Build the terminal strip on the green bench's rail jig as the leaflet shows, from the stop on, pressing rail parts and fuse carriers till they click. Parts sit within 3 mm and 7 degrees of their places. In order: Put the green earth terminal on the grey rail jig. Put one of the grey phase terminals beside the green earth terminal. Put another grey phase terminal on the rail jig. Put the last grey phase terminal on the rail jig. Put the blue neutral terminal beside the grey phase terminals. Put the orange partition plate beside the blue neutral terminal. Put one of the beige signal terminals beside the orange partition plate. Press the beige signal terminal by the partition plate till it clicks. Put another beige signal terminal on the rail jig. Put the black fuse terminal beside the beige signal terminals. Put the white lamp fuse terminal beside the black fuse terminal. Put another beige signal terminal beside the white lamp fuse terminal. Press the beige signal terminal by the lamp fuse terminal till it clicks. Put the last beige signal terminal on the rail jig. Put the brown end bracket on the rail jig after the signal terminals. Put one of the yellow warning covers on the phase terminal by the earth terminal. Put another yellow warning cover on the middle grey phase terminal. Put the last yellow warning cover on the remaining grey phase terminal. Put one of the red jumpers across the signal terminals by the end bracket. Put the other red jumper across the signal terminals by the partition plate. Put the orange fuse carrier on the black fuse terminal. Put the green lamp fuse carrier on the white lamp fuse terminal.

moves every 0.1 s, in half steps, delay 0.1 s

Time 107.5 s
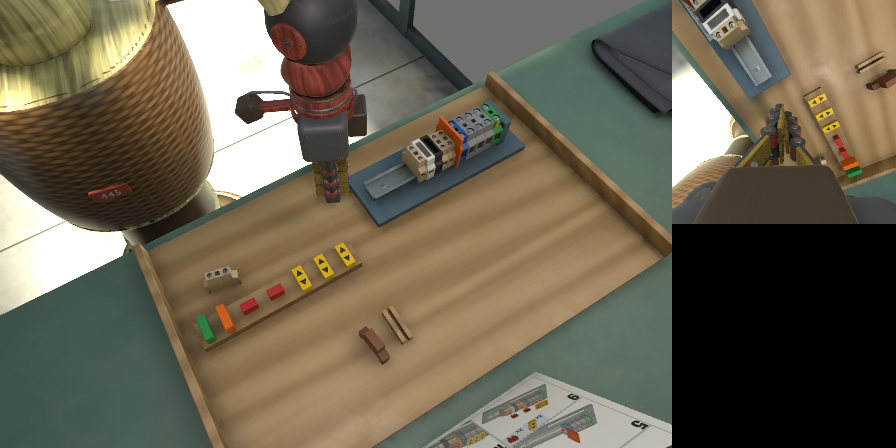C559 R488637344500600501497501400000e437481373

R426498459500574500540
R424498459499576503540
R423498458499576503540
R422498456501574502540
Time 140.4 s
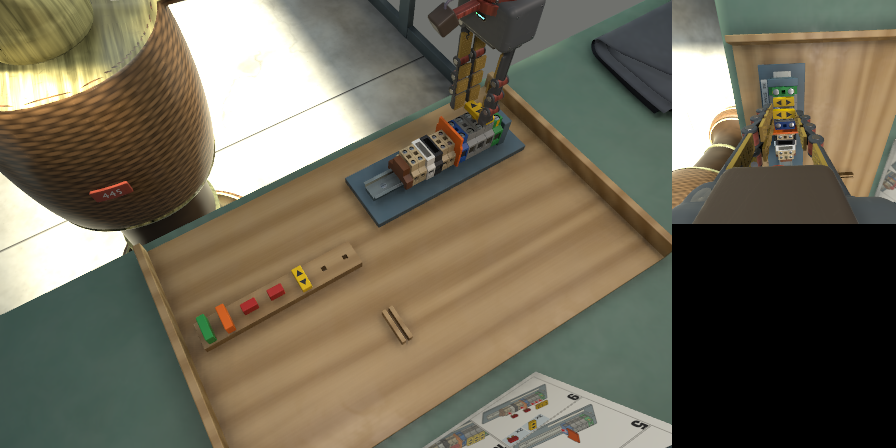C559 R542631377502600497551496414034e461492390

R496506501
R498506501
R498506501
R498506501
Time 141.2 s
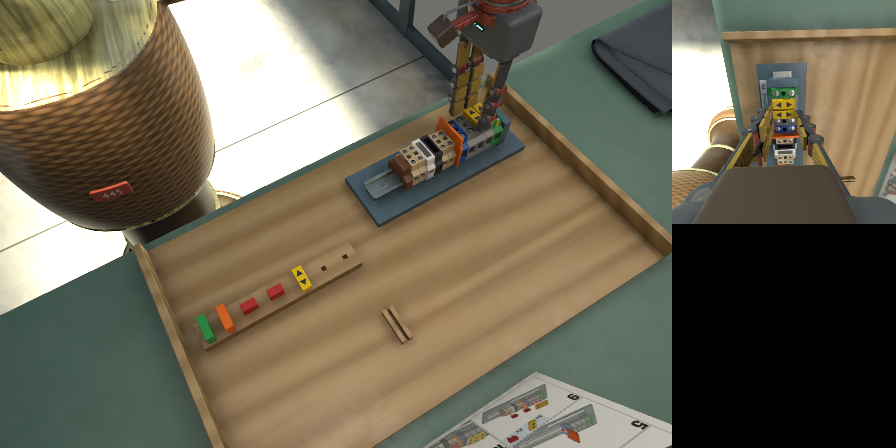C559 R542634377502600497551496414034e462494390

R494514502
R492518503498500501500
R492522503
R491522503
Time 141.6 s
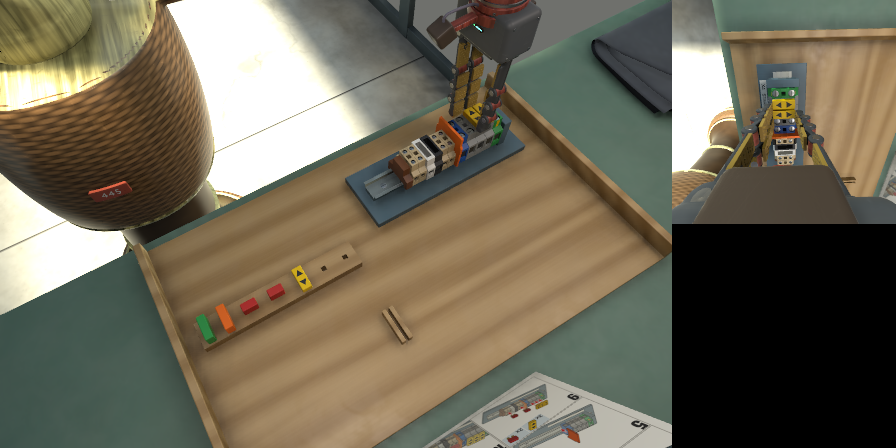C559 R542635376503600497551496414035e463494390

R498496501
hold
R499498503500500500500
hold
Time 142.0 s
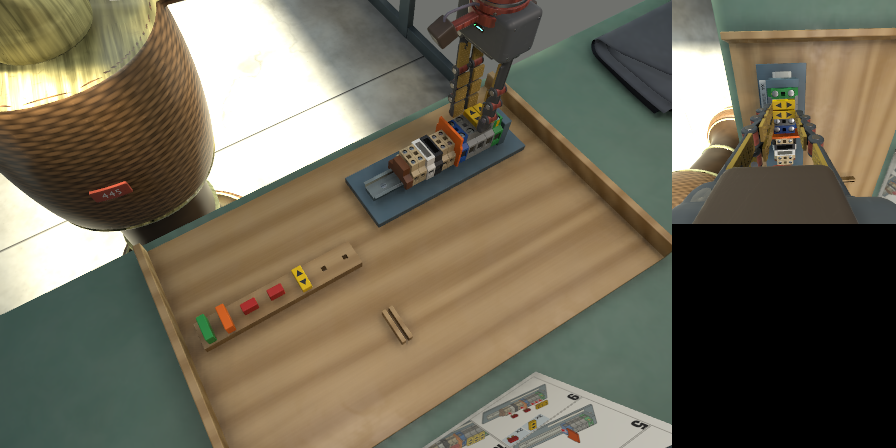C559 R542635376502600496551496414034e463494390

hold
hold
R496496501500500500511
hold
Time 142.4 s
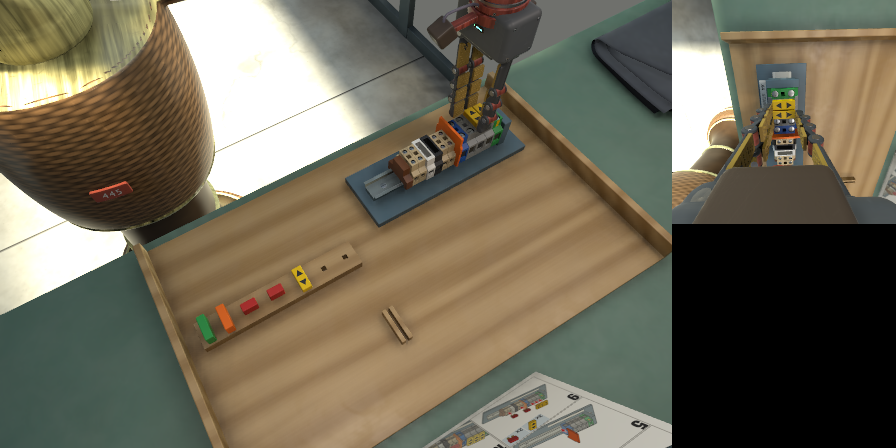C559 R542635376502600497551496414034e463494390

hold
hold
hold
hold
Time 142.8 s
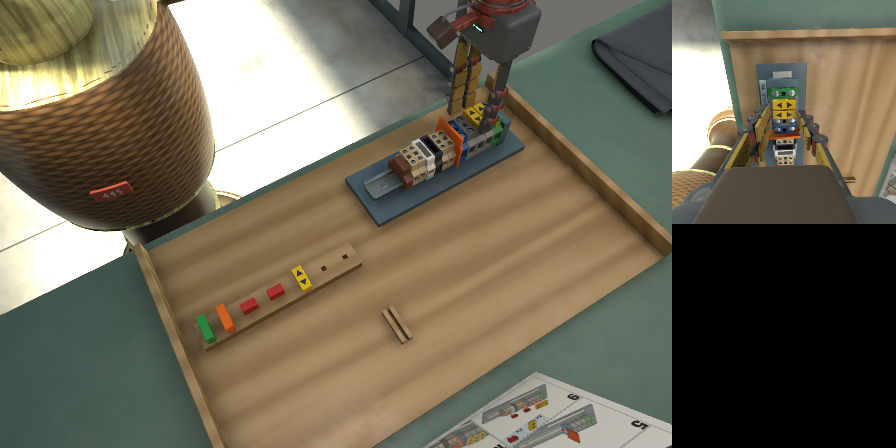C559 R542635377502600497551496414046e462494390

R496486499
R490466495
R474450480
R446448456
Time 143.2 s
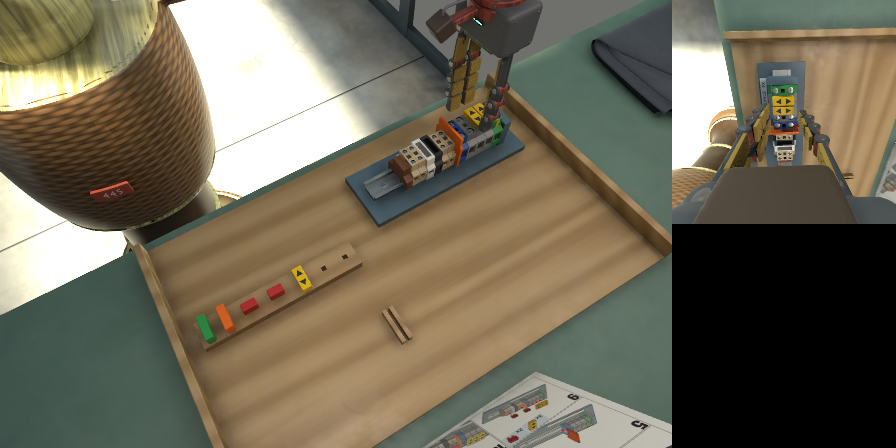C559 R541631376503600497551496414046e461492390

R421458433
R408476421501500502500
R404490418
R402498418
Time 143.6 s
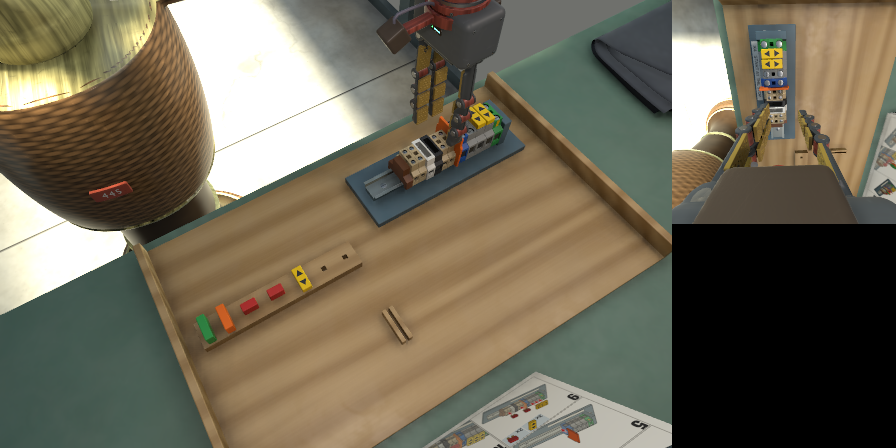C559 R524624361503600497551496414046e449483384

R404498418501502502500
R402498418
R402500418501500504500
R402506418
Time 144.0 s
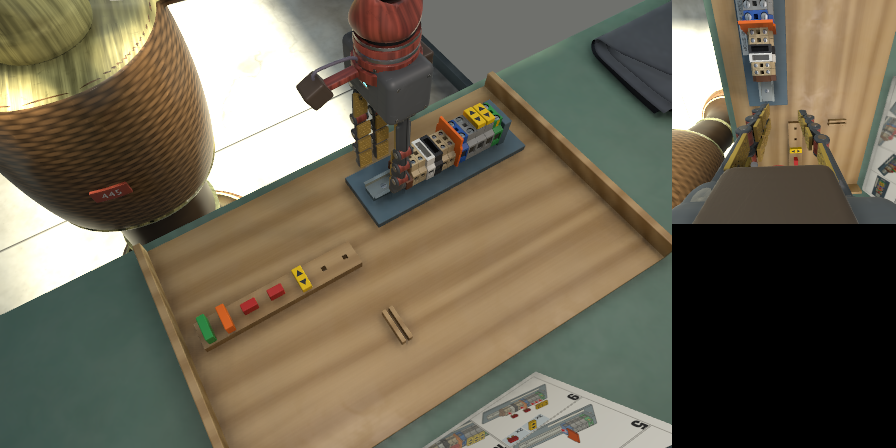C559 R504624343502600499551498414046e439478376

R404516418
R407530419
R417546428501500502500
R435564445
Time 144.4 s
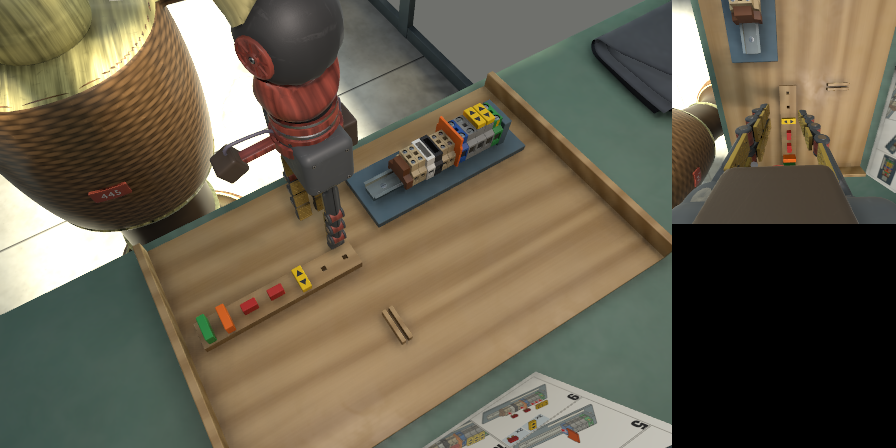C559 R485629326501600500551499414046e431477368

R457570464499500503500
R477560483
R492538495
R494518500
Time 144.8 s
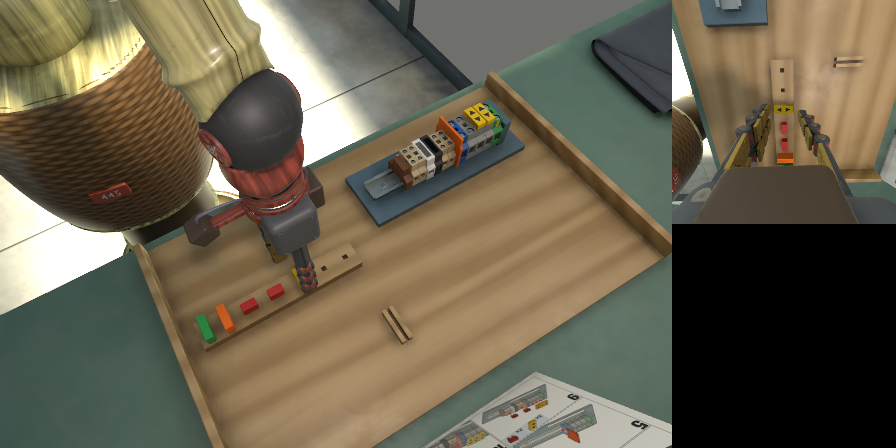C559 R477642319500600501551500414046e433484358

hold
hold
R498496501
R500502500
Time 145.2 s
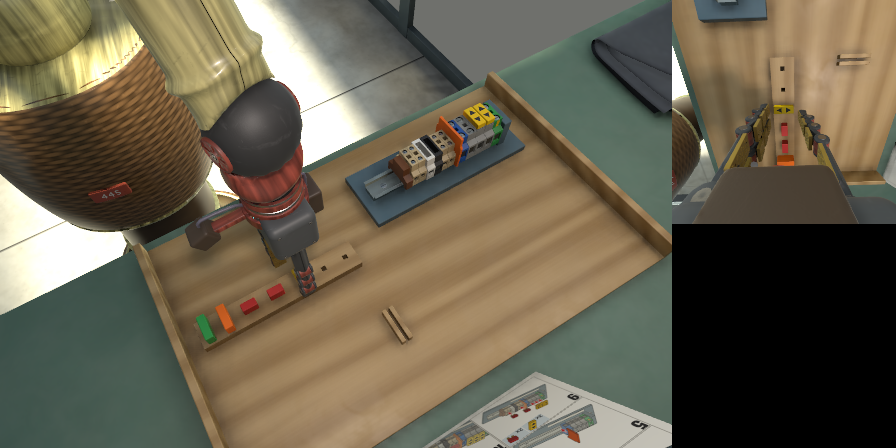C559 R477644319500600500551500414046e434486357

R499512503
R499520503
R499520503
R498514501500502500479
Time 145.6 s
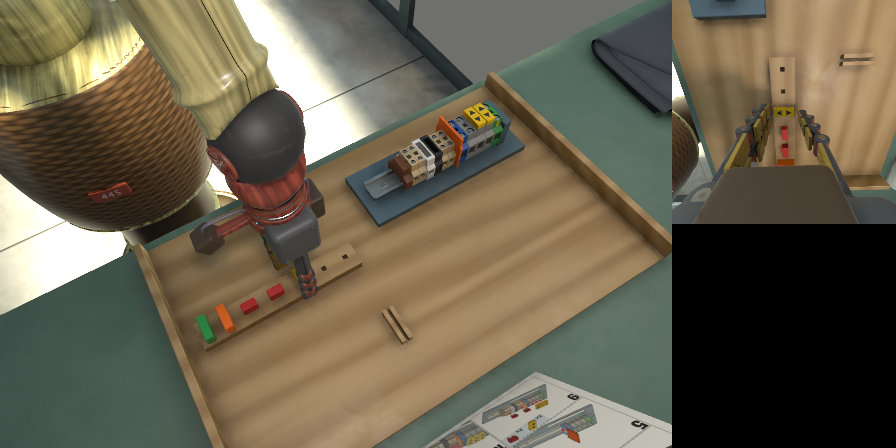C559 R477647319500600500551500414046e435488356

R498506501
R496502501500500500500
hold
hold
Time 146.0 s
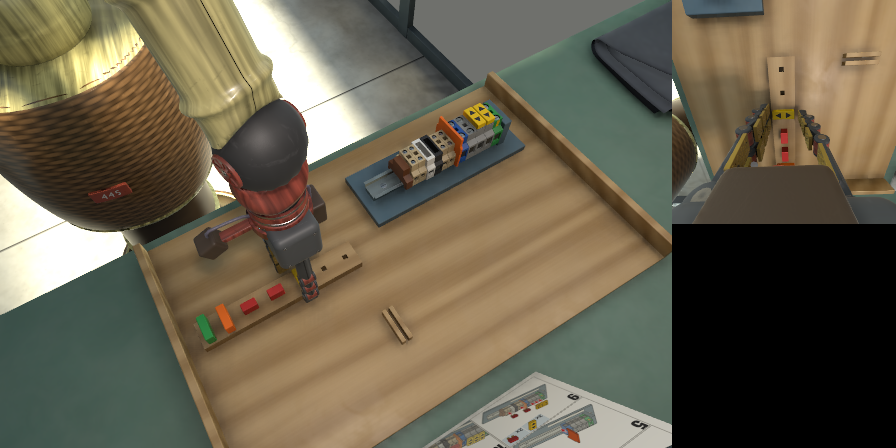C559 R477649319500600500551500414044e437489355

hold
hold
hold
hold
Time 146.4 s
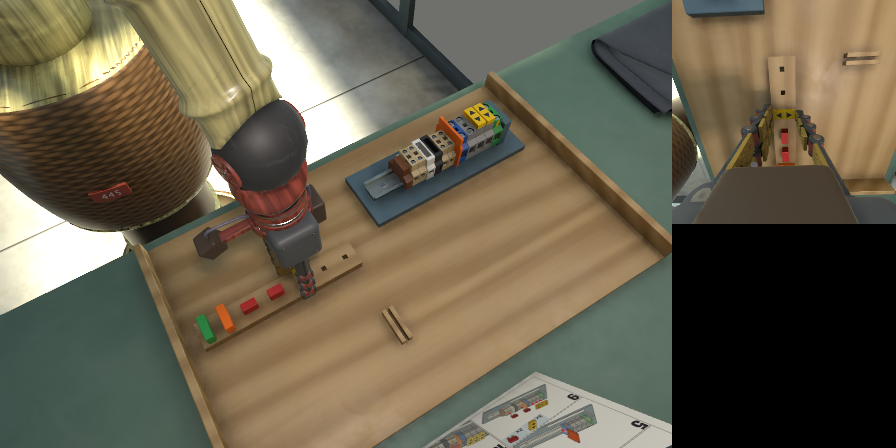C559 R477649319500600500551500414035e437489355

R499470503
R505442507
R517412517
R531398532
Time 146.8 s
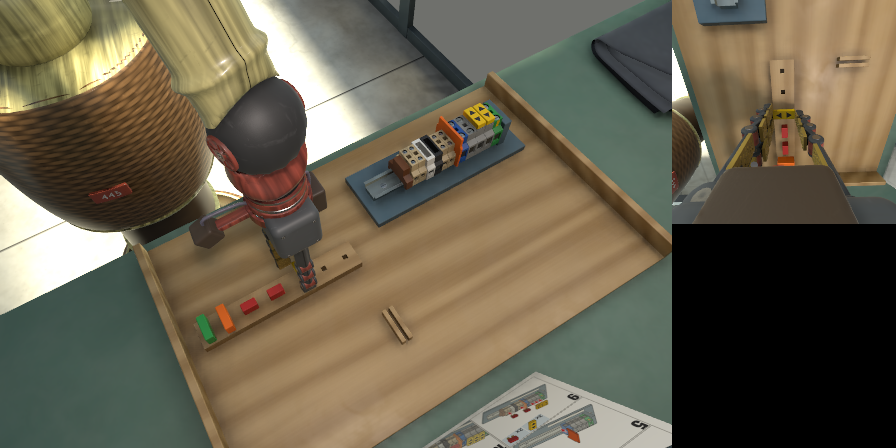C559 R478642320500600500551500414035e434486358

R552402549
R568420565
R583446576500500500500
R591464582
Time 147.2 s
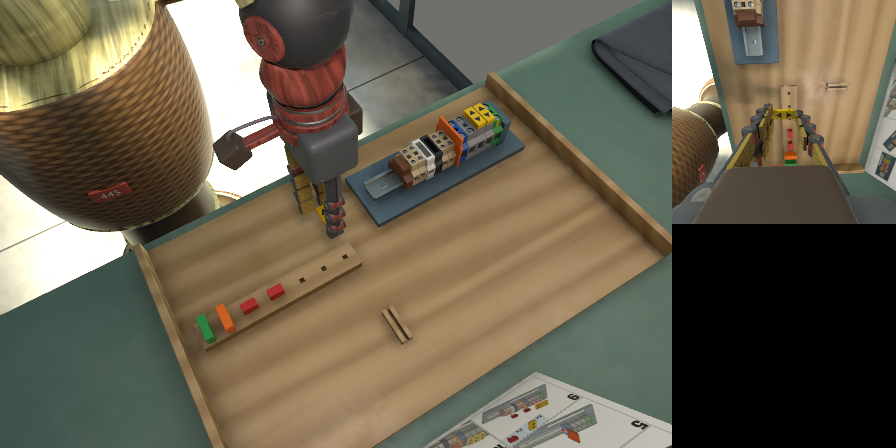C559 R490624331500600499551499414035e431476369

R593480586499500498500
R591490588499500496500
R591498588
R593500588501498496500
